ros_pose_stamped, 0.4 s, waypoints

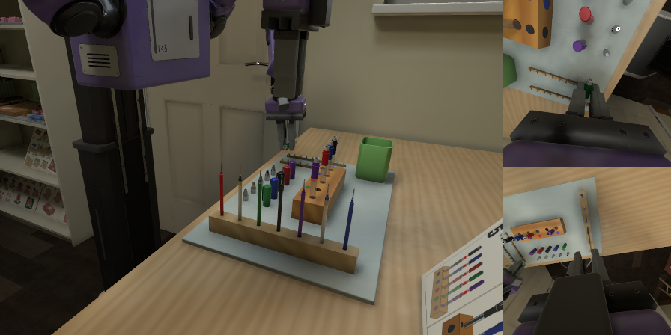R 498 -262 272, 0 0 -100, -3 -100 0, 20. L 403 83 75, 9 9 -99, -99 -8 -10, 14. Base. Camera 630 -701 333, -36 86 -37, 92 39 2
right_pose: {position: {x: 0.4983, y: -0.2624, z: 0.2720}, orientation: {x: 1.000, y: -0.013, z: 0.000, w: 0.001}}
right_gripper: {position: 0.0201}
left_pose: {position: {x: 0.4027, y: 0.0832, z: 0.0751}, orientation: {x: -0.733, y: 0.677, z: -0.003, w: 0.063}}
left_gripper: {position: 0.0139}
base: {forward: 0.0000, left: 0.0000, turn_left: 0.000}

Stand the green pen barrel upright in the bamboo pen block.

right_pose: {position: {x: 0.4985, y: -0.2624, z: 0.2718}, orientation: {x: 1.000, y: -0.013, z: 0.001, w: 0.001}}
left_pose: {position: {x: 0.4392, y: 0.0609, z: 0.1293}, orientation: {x: -0.808, y: 0.542, z: -0.229, w: -0.019}}
left_gripper: {position: 0.0000}
